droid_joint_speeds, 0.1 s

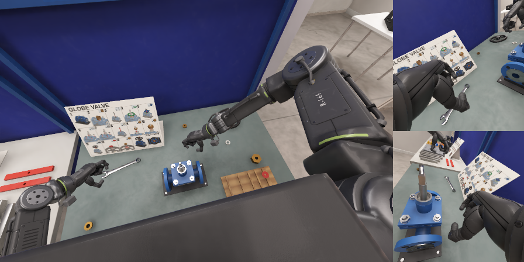R joints 89 30 -144 100 35 8 68, 397 -59 181, -32 21 -92, 52 85 2, 21, tips 14 16 91, 14 63 92, 5 37 62, -8 34 55, -18 33 50. L joints -26 30 20 112 75 -62 -29, 359 305 201, 0 -40 -92, -93 33 -15, 24, tips 14 -14 91, 13 -65 91, 6 -36 62, -8 -34 55, -18 -33 50. Torso joints 941. Base. Head -13 58. Camera 121 -13 796, 51 -12 -85, -23 -97 0

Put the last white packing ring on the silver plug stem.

[-0.74, 0.82, 0.75, -0.15, 0.03, -0.33, -0.18, 0.73, 0.000, 0.000, 0.000, 0.000, 0.000, 0.000, 0.000, 0.000, 0.000, 0.000, 0.000, 0.000, 0.000, 0.000, 0.000, 0.01, 0.01, 0.00, -0.03, 0.02, 0.00, -0.02, 0.70, 0.000, 0.000, 0.000, 0.000, 0.000, 0.000, 0.000, 0.000, 0.000, 0.000, 0.000, 0.000, 0.000, 0.000, 0.000, 0.000, 0.000, 0.000, 0.00, 0.00, 0.00]
